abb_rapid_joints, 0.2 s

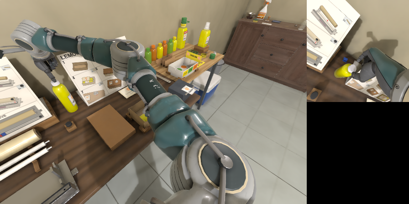R joints 97 31 -88 56 69 -69 39, 763 -222 224, 0 -1 -100, 98 -21 0, 24, tips 15 20 124, 15 74 125, 7 43 74, -10 40 67, -22 39 60. Torso joints 637. Base. Head -56 45. Camera 100 -71 560, 39 -58 -71, -83 -55 0
MoveAbsJ [97.2,31.4,-87.9,55.9,68.6,-68.9,39.2], vmax, fine, tool0;
g_MoveTo 23.8;
Set_thumb [15.0,19.9,124.3];
Set_index [15.3,74.1,125.0];
Set_middle [6.7,43.4,74.5];
Set_ring [-9.9,39.8,66.6];
Set_little [-21.6,38.7,60.0];
Set_torso [637.2];
Set_base [0.0,0.0,0.0];
Set_head [-56.3,45.3];

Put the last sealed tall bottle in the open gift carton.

MoveAbsJ [95.6,32.3,-88.1,57.5,67.6,-67.7,40.5], vmax, fine, tool0;
g_MoveTo 28.3;
Set_thumb [15.0,16.8,124.3];
Set_index [15.3,76.8,125.0];
Set_middle [6.6,43.5,74.6];
Set_ring [-10.0,39.8,66.5];
Set_little [-21.2,39.1,59.7];
Set_head [-56.2,45.3];
